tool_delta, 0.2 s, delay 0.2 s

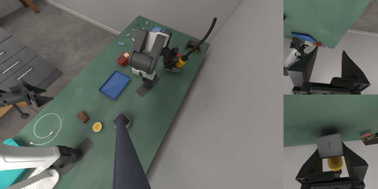R 214 573 452, 73 67 -12, 15 1 99, 60. L -553 518 197, 51 60 62, -77 0 64, 75. Camera 619, 0 93 36, 100 0 0

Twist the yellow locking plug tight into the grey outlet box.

R515502504502498503489 L500500500
